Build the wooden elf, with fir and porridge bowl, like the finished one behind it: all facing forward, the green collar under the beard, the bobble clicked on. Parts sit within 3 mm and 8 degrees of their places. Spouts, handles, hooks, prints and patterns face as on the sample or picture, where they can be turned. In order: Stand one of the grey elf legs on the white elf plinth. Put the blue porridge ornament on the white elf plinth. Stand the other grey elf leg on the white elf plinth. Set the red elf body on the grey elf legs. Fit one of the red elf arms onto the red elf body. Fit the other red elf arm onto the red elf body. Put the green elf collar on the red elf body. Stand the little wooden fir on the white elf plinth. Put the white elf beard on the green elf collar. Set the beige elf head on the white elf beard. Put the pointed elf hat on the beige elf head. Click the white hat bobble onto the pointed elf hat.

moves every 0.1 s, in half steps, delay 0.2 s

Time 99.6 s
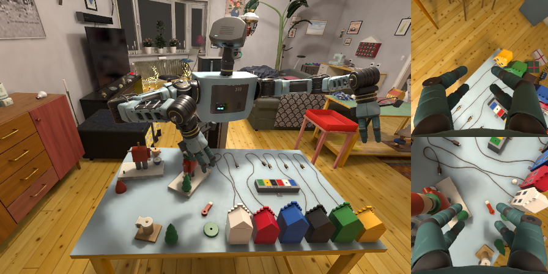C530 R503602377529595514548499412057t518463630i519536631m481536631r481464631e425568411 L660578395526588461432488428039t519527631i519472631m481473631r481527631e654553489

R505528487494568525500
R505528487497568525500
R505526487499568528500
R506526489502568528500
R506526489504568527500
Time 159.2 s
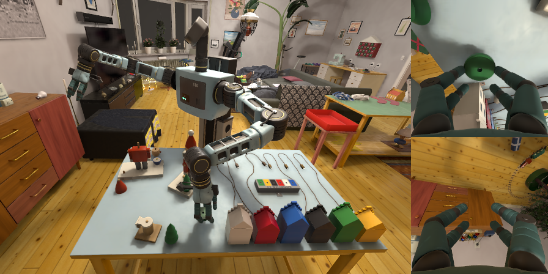C530 R340577471461588474533488406040t518472631i519528631m481527631r481473631e385551555 L505635355520598494527500596047t518532631i519468631m481473631r481527631e562567392

L383450560500538500500
L384450561500540500500e410486481
L384450564500540500500
L388448568501542501500
L394448577501542501500
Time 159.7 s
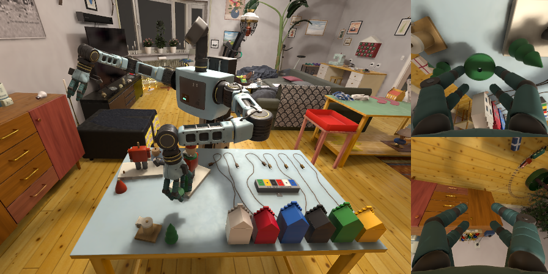C530 R340577471461588475533488406040t518472631i519528631m481527631r481473631e385551555 L480624368518598489552500585047t518532631i519468631m481473631r481527631e545565388

L400448584501542501500
L406448593500542500500
L411450598500542500500
L416450603500542503500
L420450604501540501500e413474522
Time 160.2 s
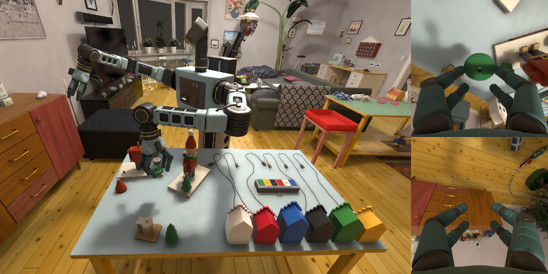C530 R340577471461588474533488406040t518472631i519528631m481527631r481473631e385551555 L458613385514598484576500565047t518532631i519468631m481473631r481527631e526562388

L421450603501538501500e414454529
L421450603501534501500e413452536
L424456600501530501500
L433468592501526501500
L446486577500520500500
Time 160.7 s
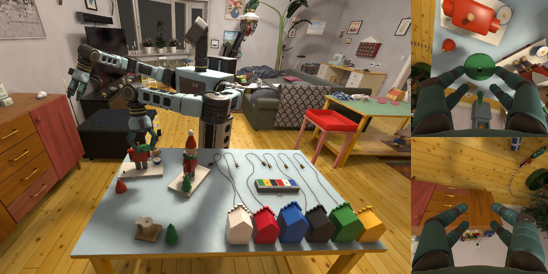C530 R340577471461588474533488406040t518472631i519528631m481527631r481473631e385551555 L438602409509598481592500540047t518532631i519468631m481473631r481527631e508554394

L466506549
L482520525
L496520507500502503500
L501512501
hold
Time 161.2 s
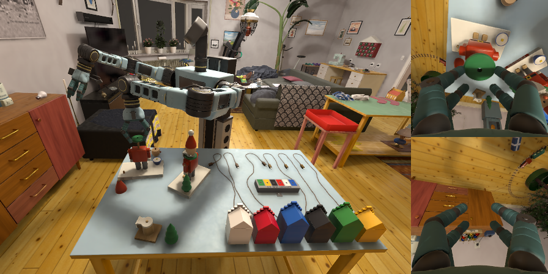C530 R340577471461588474533488406040t518472631i519528631m481527631r481473631e385551555 L432604418508598480594499534047t518532631i519468631m481473631r481527631e499554400

hold
hold
L504502499
L504506496
L503510497
L504514499
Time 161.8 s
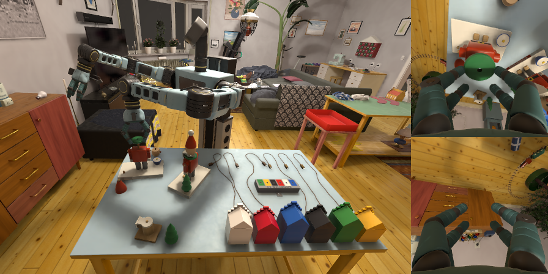C530 R340577471461588474533487406040t518472631i519528631m481527631r481473631e385551555 L432604417507598480594500534047t518532631i519468631m481473631r481527631e499554399

L503520500
L503524500
L503528500
L503530500
L503528500
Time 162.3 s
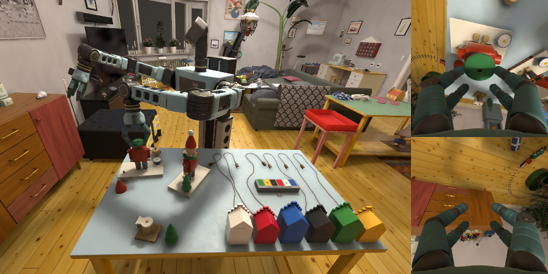C530 R340577471461588474533487406040t518472631i519528631m481527631r481473631e385551555 L432608417507598480594500534047t518532631i519468631m481473631r481527631e499556399

L503524500
hold
hold
hold
hold
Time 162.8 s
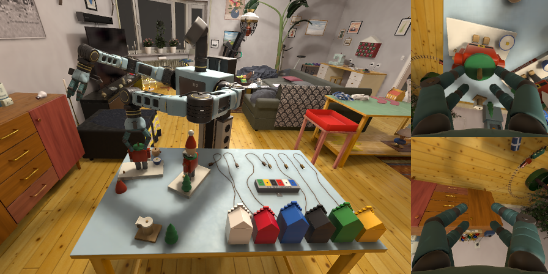C530 R340577471461588474533487406040t518472631i519528631m481527631r481473631e385551555 L432613417507598480594500534047t518532631i519468631m481473631r481527631e499558399

hold
hold
L504502499
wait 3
Lt500499500i500502500
Lt500501500i500501500
Lt500502500i500498500m500498500r500502500
Lt500504500i500496500m500495500r500505500
Lt500510500i500489500m500487500r500514500
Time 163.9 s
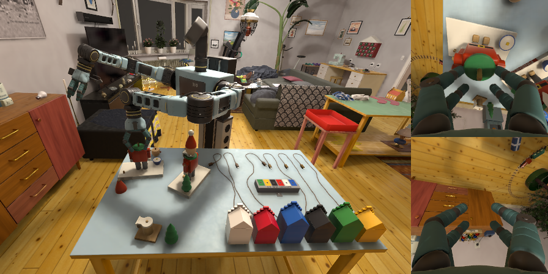C530 R340577471461588474533487406040t518472631i519528631m481527631r481473631e385551555 L432614417507598480594500534049t518533631i519467631m481472631r481527631e499558399

Lt500514500i500486500m500483500r500518500
Lt500510500i500490500m500486500
Lr500508500
Li500498500m500496500
hold
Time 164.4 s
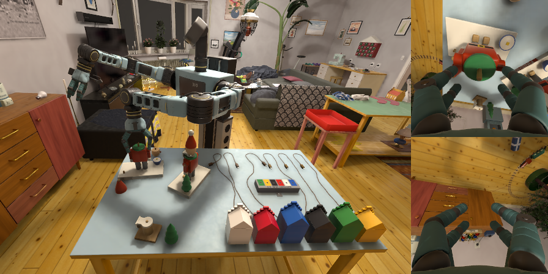C530 R340577471461588474533487406040t518472631i519528631m481527631r481473631e385551555 L432614417507598480594500534076t518547631i519454631m481454631r481546631e499558399

L503490500r500501500
L503472500
L513460485501492501500
L529456455504478502500
L544468427507460504500
L553484408508444506500
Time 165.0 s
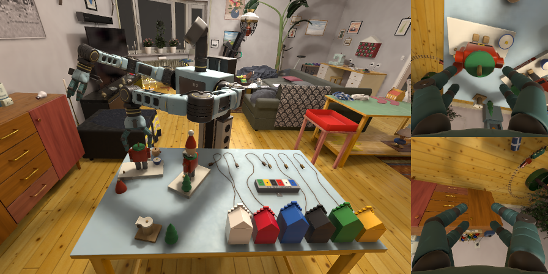C530 R340577471461588474533487406040t518472631i519528631m481527631r481473631e385551555 L433610416507598481593501536076t518547631i519454631m481454631r481546631e502556397

L557502404508434506500
L554510406510430507500
L552514412510428507500
L550514416508428509500
L550514419507428510500
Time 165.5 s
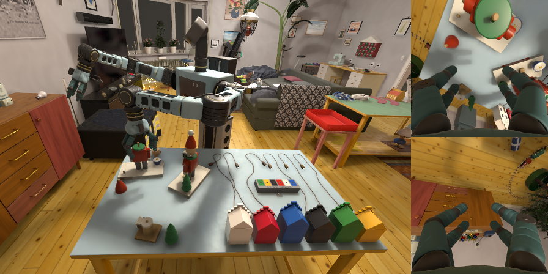C530 R340577471461588474533487406040t518472631i519528631m481527631r481473631e385551555 L443608397508599491570501571076t518547631i519454631m481454631r481546631e516558391

L548514420505428511500
L547514425503430511500
L546514426503430511500
L546512426501430513500
L546512426501428513500
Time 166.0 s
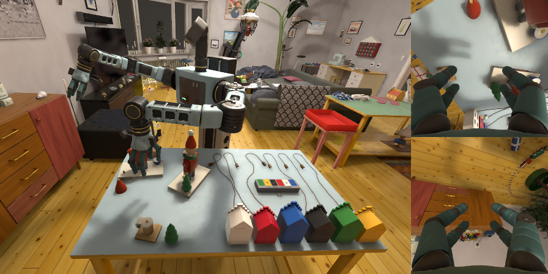C530 R340577471461588474533487406040t518472631i519528631m481527631r481473631e385551555 L453611380503600499524500597076t518547631i519454631m481454631r481546631e529561388

L547514428498428513500
L547514428497428511500
L546514426495428513500
L547514425494428511500
L547514422494430511500
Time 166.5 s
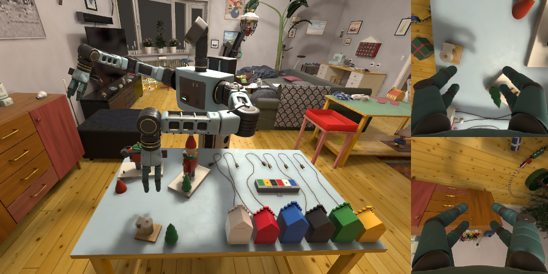C530 R340577471461588474533487406040t518472631i519528631m481527631r481473631e385551555 L463614363494600498466500594076t518547631i519454631m481454631r481546631e540563387

L550514419491430511500
L551516415490430510500e528500503
L554522412488430508500
L550528416490436507500
L541538427491448505500
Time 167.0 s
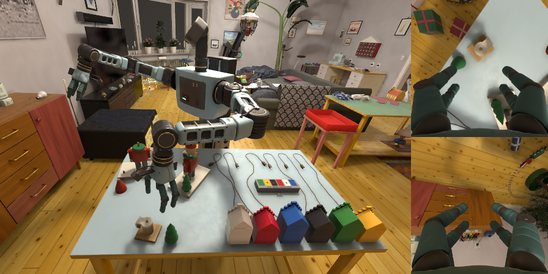C530 R340577471461588474533488406040t518472631i519528631m481527631r481473631e385551555 L473618345490599488423500564076t518547631i519454631m481454631r481546631e547564388

L530544447494464503500
L518542469
L507532487
hold
hold
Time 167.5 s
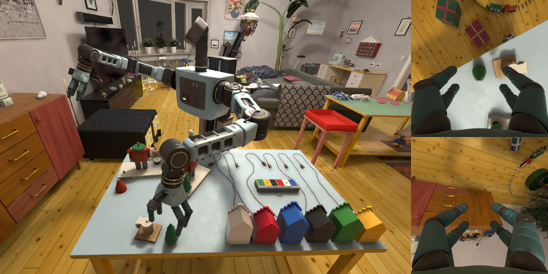C530 R340577471461588474533488406040t518472631i519528631m481527631r481473631e385551555 L479626333491598482409500542076t518547631i519454631m481454631r481546631e547567388

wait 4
L500498503
hold
hold
L499516501t500488500i500512500m500512500r500488500
L497536500
L496558498t500488500i500512500m500512500r500488500
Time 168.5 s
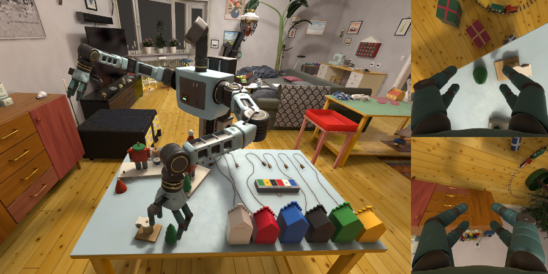C530 R340577471461588474533488406040t518472631i519528631m481527631r481473631e385551555 L479627334491598482409500542076t518546631i519454631m481454631r481546631e546567388

L494568497499500501500t500488500i500512500m500512500r500488500
L497562497t500488500i500512500m500512500r500488500
L499546499t500488500i500512500m500512500r500488500
L501526499t500489500i500512500m500512500r500488500
L501510501t500492498i500512497m500512497r500488497
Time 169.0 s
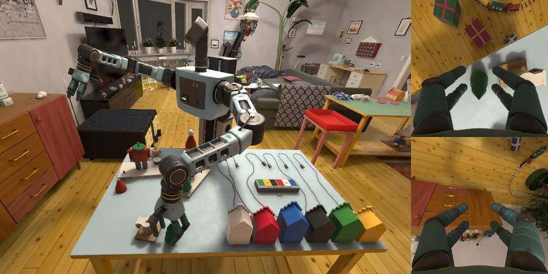C530 R340577471461588474533488406040t518472631i519528631m481527631r481473631e385551555 L478640333491598481409500543033t518524631i519474631m481474631r481526631e543572388

Lt500485493i500525489m500526489r500474489
Lt500478488i500535479m500538478r500462478
Lt500484491i500525485m500534481r500466481
Lt500495498i500509495m500528486r500472486
Lt500501501i500499500m500520492r500480492
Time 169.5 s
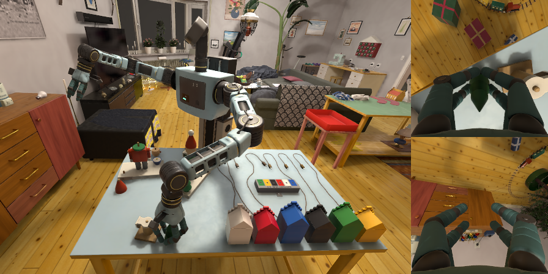C530 R340577471461588474533488406040t518472631i519528631m481527631r481473631e385551555 L478642333491598481409500543000t518508626i519497624m481480630r481520630e543572388

Lt500508503i500490504m500510497r500490497
Lt500513504i500482506m500500499r500500499
Lt500508502i500488504m500505498r500495498
Lt500496499i500505498m500517494r500483494
Lt500482492i500524487m500531485r500469485
Lt500476487i500534478m500541475r500459475
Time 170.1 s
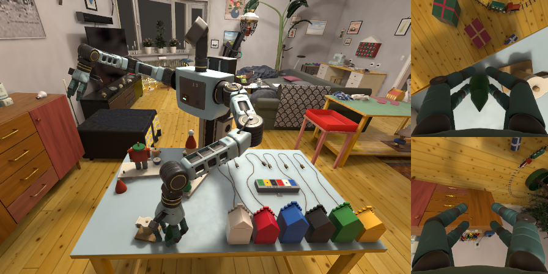C530 R340577471461588474533488406040t518472631i519528631m481527631r481473631e385551555 L478642333491598481409500543018t518519629i519484629m481479630r481521630e543572388

Lt500484491i500524484m500539476r500461476
Lt500493496i500511493m500533482r500467482
Lt500499500i500503499m500524489r500475489
Lt500505502i500494503m500515494r500484494
L501496501t500511504i500485506m500506498r500494498
L501484501t500513504i500481506m500501500r500501500
L501472501t500501501i500497501m500514496r500487496
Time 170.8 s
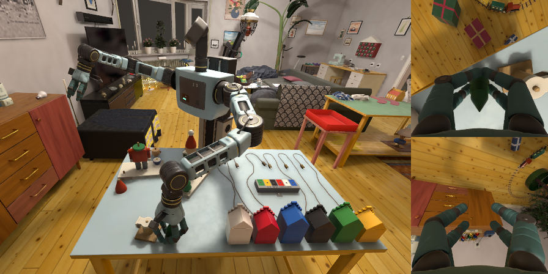C530 R340577471461588474533488406040t518472631i519528631m481527631r481473631e385551555 L478642333491598481409500543000t518511627i519495624m481480630r481520630e543572388

L501462501t500485494i500519490m500529487r500471487
L500460500t500474486i500535477m500541474r500459474
L501470501t500481489i500528481r500459474
Lt500491495i500514491m500536479r500464479
Lt500497499i500506497m500528486r500471486
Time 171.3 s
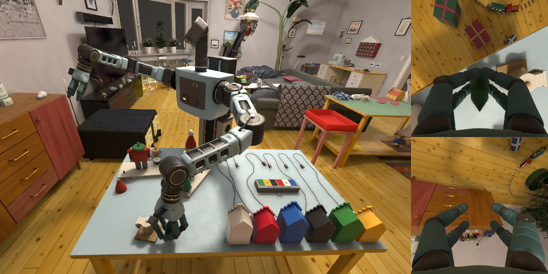C530 R340577471461588474533488406040t518472631i519528631m481527631r481473631e385551555 L478636333491598481409500542000t518507625i519498622m481481630r481520630e544570388

Lt500503502i500498502m500520492r500480492
Lt500509504i500489505m500510497r500489497
Lt500514505i500480507m500501500r500499500
Lt500507502i500489504m500507498r500492498
Lt500492497i500510496m500522491r500478491
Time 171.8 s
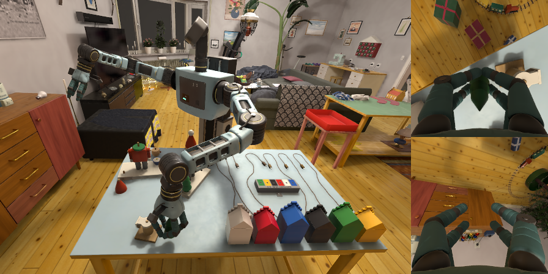C530 R340577471461588474533488406040t518472631i519528631m481527631r481473631e385551555 L478635333491598481409500542005t518514628i519492625m481480630r481521630e544570388

Lt500478489i500530483m500536480r500464480
Lt500477487i500532478m500541474r500459474
Lt500488493i500518487m500538476r500462476
Lt500494497i500510494m500533482r500467482
Lt500499500i500502499m500525488r500475488
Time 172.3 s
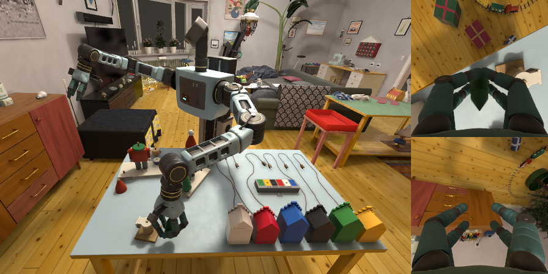C530 R340577471461588474533488406040t518472631i519528631m481527631r481473631e385551555 L478635333491598481409500543000t518508625i519498622m481481630r481520630e544570388

Lt500506502i500493503m500516494r500484494
L500494503t500511504i500485506m500506498r500494498
L494480508t500514505i500481507m500500501r500500501
L484464521500502500500t500502501i500496502m500512496r500488496
L465450542500506500500t500485494i500519490m500529486r500471486
L448444564500512500500t500473486i500536476m500542473r500458473
L433440578499514501500t500479489i500529480
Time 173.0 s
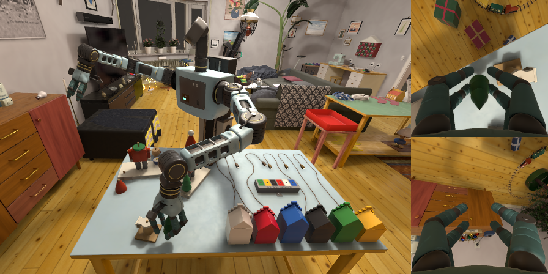C530 R340577471461588474533488406040t518472631i519528631m481527631r481473631e385551555 L476631334491598481410500543017t518518629i519485628m481480630r481521630e544568388

L426442587499518501500t500490494i500515490m500538477r500462477e475476497
L422448592499518501500t500496498i500507496m500530484r500470484
L419458594500520500500t500502501i500499501m500522490r500478490
L416468597500520500500t500508504i500490505m500513496r500487496
L414476598500522500500t500513505i500482507m500503499r500497499
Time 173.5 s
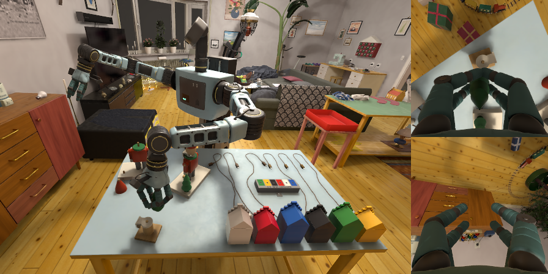C530 R340577471461589474533488406040t518472631i519528631m481527631r481473631e385551554 L461620351488597481415500553000t518509625i519498622m481481630r481520630e539564387

L414484601500522503500t500510504
L414490601500522503500t500495498i500505498m500519493r500481493
L416498600500522503500t500480490i500527485m500534482r500466482
L416504600499524501500t500475486i500534477m500541474r500459474
L414510598499524501500t500485491i500523485m500539475r500460475
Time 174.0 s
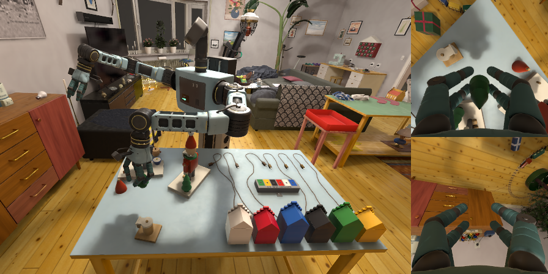C530 R340577471461588474533488406040t518472631i519528631m481527631r481473631e385551554 L442616372485597482425500566011t518515628i519488627m481480630r481520630e526563388

L414516598500522503500t500492497i500512494m500534481r500466481
L416524597500520503500t500499500i500503499m500526488r500473488
L419530597500518503500t500504502i500495502m500518493r500482493
L423536593500518503500t500510504i500487505m500508498r500492498
L430540583500516503500t500514505i500480507m500499500r500500501
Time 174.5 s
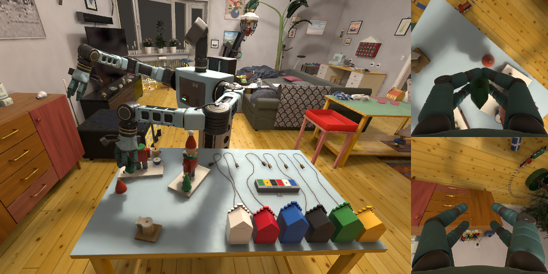C530 R340577471461588474533488406040t518472631i519528631m481527631r481473631e385551555 L423619393482597484436500577000t518509625i519497623m481480630r481520630e508565394

L443546568500512503500t500504502i500494503m500511497r500489497
L459548550500508503500t500487494i500516492m500527487r500473487
L477542528t500474486i500534478m500540475r500459474
L493532513i500530480m500541474r500459474
L501520504t500490495i500516490m500538477r500462477
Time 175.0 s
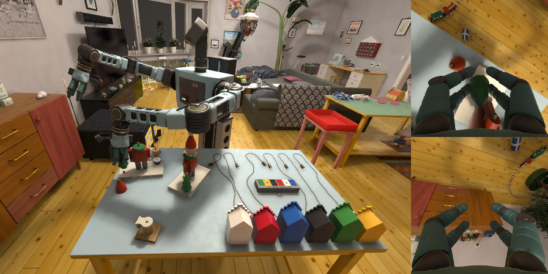C530 R340577471461588474533487406040t518472631i519528631m481527631r481473631e385551554 L409629409479597486444500583000t518508625i519497622m481480630r481519630e496570401

L503508500t500496498i500507496m500530484r500470484
Lt500502502i500499501m500522491r500478491
Lt500508504i500490505m500513496r500487496
Lt500513505i500482507m500503499r500497499
Li500485505m500503499
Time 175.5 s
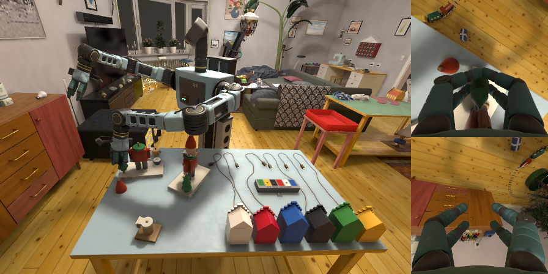C530 R340577471461588474533487406040t518472631i519528631m481527631r481473631e385551554 L409632409479597486444500583000t518510626i519496623m481480630r481520630e496571402

Lt500496498i500505498m500518493r500481493
Lt501480491i500526486m500533483r500467483
L504498499t501475486i500534478m500541474r500459474
Lt500484491i500523484m500540475r500460475
Lt500492496i500512493m500534481r500466480
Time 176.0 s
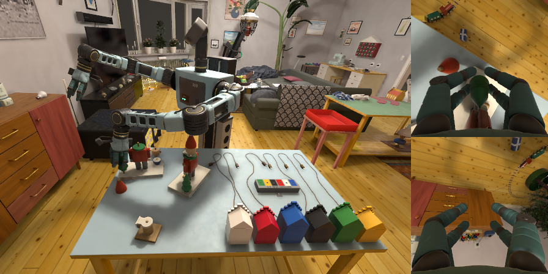C530 R340577471461588474533487406040t518472631i519528631m481527631r481473631e385551554 L409632409479597486444500583000t519508625i519498622m481481630r481519630e496571402

Lt500498499i500504498m500527487r500473487
Lt500504502i500495503m500518493r500482493
Lt500510504i500487505m500508497r500492497
Lt500514505i500480507m500500501r500501500
Lt500503501i500495502m500512496r500487496
Lt500487494i500517491m500528487r500471487
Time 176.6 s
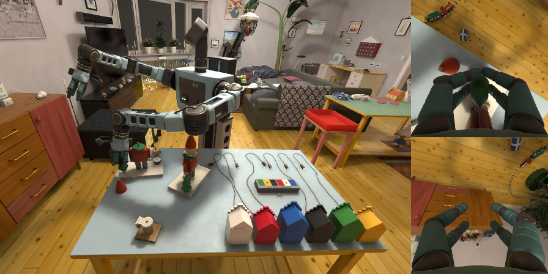C530 R340577471461588474533487406040t518472631i519528631m481527631r481473631e385551554 L409632409479597486444500583014t519517629i519487627m481479630r481521630e496571402

Lt500474486i500535477m500541474r500459474
L503498500499500501500t500480489i500529481m500541474
L504500502496500504500t500491495i500514491m500537478r500463478
L506500500494502508500t500497499i500506497m500529485r500471485
L506500500494502511500t500503502i500497502m500521492r500480492
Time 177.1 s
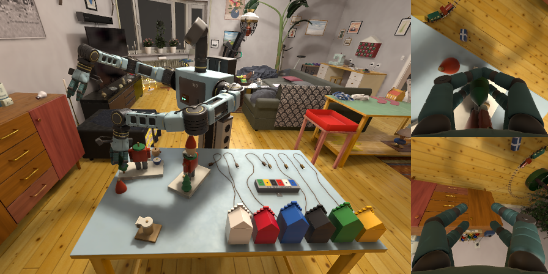C530 R340577471461588474533487406040t518472631i519528631m481527631r481473631e385551554 L409632409478597486444500583000t519508624i519498622m481481630r481519630e496571401

L506498500494502511500t500508504i500489505m500512496r500489496
Lt500514505i500481507m500502500r500499500
Lt500507503i500489505m500508498r500492498
Lt500491496i500511495m500523490r500476490
Lt500477488i500531481m500538478r500462478
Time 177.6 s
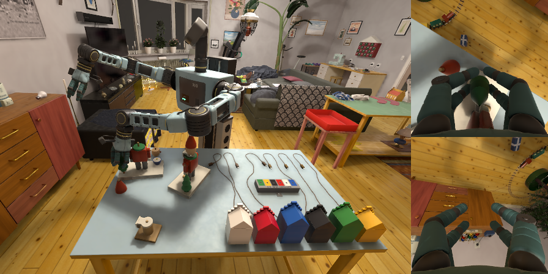C530 R340577471461588474533487406040t518472631i519528631m481527631r481473631e385551554 L409632409472594482445500584020t519520630i519484628m481479630r481521630e499571400

Lt500477488i500532479m500541474r500459474
Lt500489494i500517488m500539476r500462476
Lt500495498i500508496m500531484r500469484
Lt500501501i500499500m500523490r500477490
Lt500507503i500491504m500514495r500486495
Lt500513505i500483507m500504499r500496499
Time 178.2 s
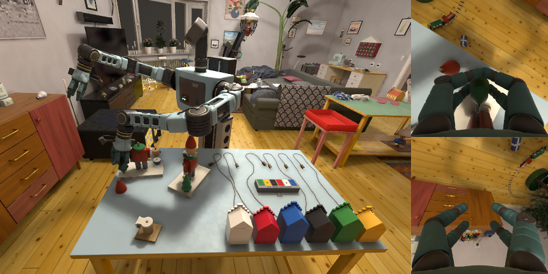C530 R340577471461588474533487406040t518472631i519528631m481527631r481473631e385551554 L409632409472594482445500584000t519509626i519496623m481480630r481520630e499571400

Lt500511504m500503499r500497499
Lt500496499i500505498m500519493r500481493
Lt500480491i500526485m500534482r500466482
Lt500475486i500534477m500541474r500459474
Lt500484491i500522485m500539475r500461475
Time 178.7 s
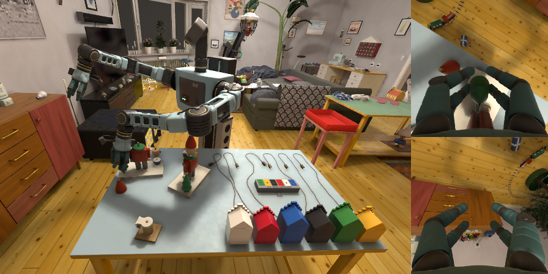C530 R340577471461588474533487406040t518472631i519528631m481527631r481473631e385551554 L409632409472594482445500584001t519511627i519494624m481480630r481520630e499571400

Lt500492496i500512493m500534481r500466481
Lt500498500i500503499m500526488r500474488
Lt500504502i500495503m500518493r500482493
Lt500510504i500486506m500508498r500492498
Lt500514505i500480507m500499500r500501500
Lt500504502i500493503m500510497r500490497
Lt499489495i500515493m500525489r500475489
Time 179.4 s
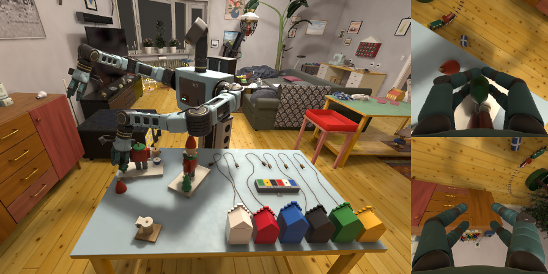C530 R340577471461588474533487406040t518472631i519528631m481527631r481473631e385551554 L409632409472594482445500584014t519517629i519486627m481479630r481521630e499571400

Lt499476487i500533479m500539477r500461477
Lt500479488i500530480m500540475r500460475
Lt500490495i500516490m500537478r500463478
Lt500496499i500507497m500530485r500470485
Lt500502501i500498501m500521491r500479491
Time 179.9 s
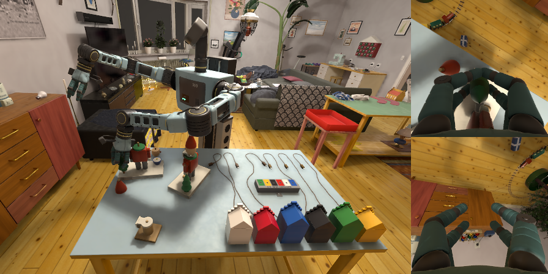C530 R340577471461588474533487406040t518472631i519528631m481527631r481473631e385551554 L409632409472594482445500584000t518509626i519497623m481480630r481520630e499571400

Lt500508503i500490504m500512496r500488496
Lt500514505i500481507m500502500r500498500
Lt500510504i500485506m500503499r500497499
Lt500495498i500506498m500519493r500481493
Lt500479490i500528484m500534481r500466481
Lt500475486i500535477m500541474r500459474
Lt500485492i500522485m500539476r500461476
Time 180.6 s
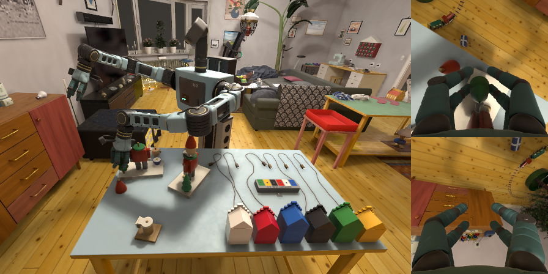C530 R340577471461588474533487406040t518472631i519528631m481527631r481473631e385551554 L409632409472594482445500584011t518515628i519488627m481480630r481520630e499571400

Lt500493496i500511493m500534481r500466481
Lt500499500i500503499m500526488r500474488
Lt500505503i500495503m500517494r500483494
Lt500510505i500486506m500508498r500492498
Lt500514505i500480507m500499500r500501500
Lt500500499i500498500m500515494r500485494
Lt500485493i500519490m500529486r500471486
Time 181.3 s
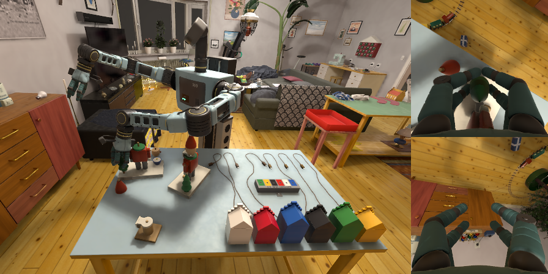C530 R340577471461588474533487406040t518472631i519528631m481527631r481473631e385551554 L409632409472594482445500584009t518515629i519490626m481480630r481521630e499571400

Lt500475486i500534478m500540475r500460475
Lt500482490i500526482m500540475
Lt500492496i500513492m500535480r500465480
Lt500498500i500505498m500527487r500473487
Lt500504502i500496502m500519493r500481493
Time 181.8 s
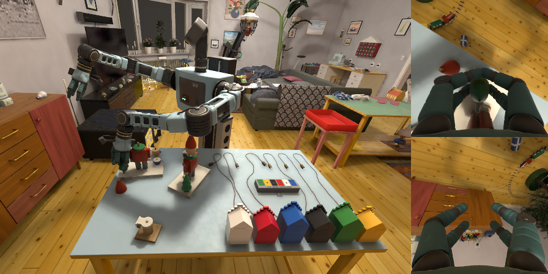C530 R340577471461588474533487406040t518472631i519528631m481527631r481473631e385551554 L409632409472594482445500584000t518509626i519496623m481480630r481520630e499571400

Lt500510504i500488505m500509497r500491497
Lt500514505i500480507m500499500r500500501
Lt500504502i500494503m500511497r500489497
Lt500488494i500516492m500527487r500473487
Lt500475486i500534478m500541475r500459474
Lt500479488i500529480m500541474
Lt500489495i500516490m500538477r500462477
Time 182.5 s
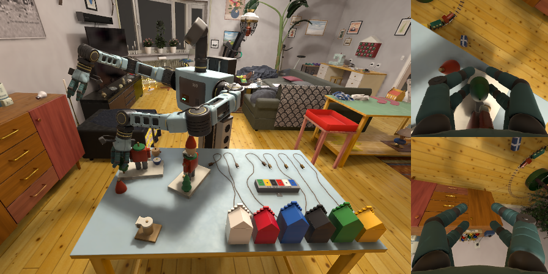C530 R340577471461588474533487406040t518472631i519528631m481527631r481473631e385551554 L409632409472594482445500584000t518510626i519494624m481480630r481520630e499571400

Lt500496498i500507496m500531484r500469484
Lt500502501i500499501m500522490r500478490
Lt500507503i500491504m500513495r500487495
Lt500513505i500482507m500503499r500497499
Lt500509504i500486506m500505499r500495499
Lt500493497i500508496m500522491r500478491
Lt500478489i500529482m500537479r500463479
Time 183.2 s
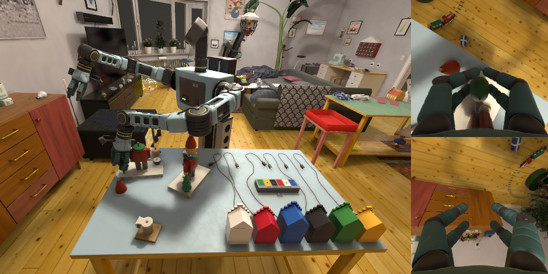C530 R340577471461588474533487406040t518472631i519528631m481527631r481473631e385551554 L409632409472594482445500584015t518518629i519487627m481479630r481521630e499571400

Lt500476487i500532478m500541474r500459474
Lt500487493i500519487m500539475r500461475
Lt500493497i500511494m500533481r500466481
Lt500499500i500502499m500526488r500474488
Lt500505503i500494503m500517494r500483494
Lt500511504i500486506m500507498r500493498
Lt500514505i500480507m500499500r500500501
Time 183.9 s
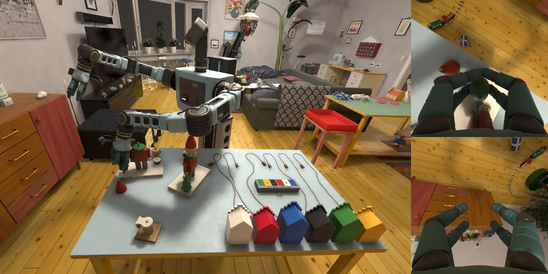C530 R340577471461588474533487406040t518472631i519528631m481527631r481473631e385551554 L409632409472594482445500584000t518509625i519497622m481481630r481520630e499571400

Lt501502501i500496502m500513496r500487496
Lt501486493i500519490m500529486r500471486
Lt500474486i500535477m500541474r500459473
Lt500480489i500529481
Lt500489494i500517489m500539475r500461475
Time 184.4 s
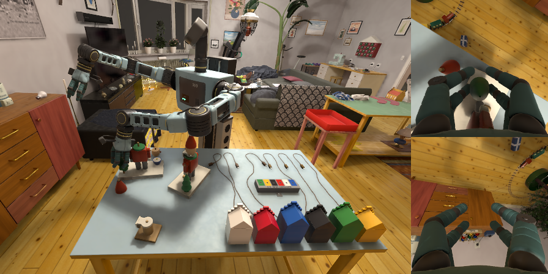C530 R340577471461588474533487406040t518472631i519528631m481527631r481473631e385551554 L409632409472594482445500584000t519510625i519495624m481481630r481520630e499571400

Lt500494498i500509496m500532483r500468483
Lt500500501i500501500m500524489r500476489
Lt500506503i500492503m500515494r500485494
Lt500512504i500484506m500506498r500495498
Lt500512504i500483506m500503499r500497499
Lt500497499i500503499m500519493r500481493
Lt500481491i500525486m500534482r500465482
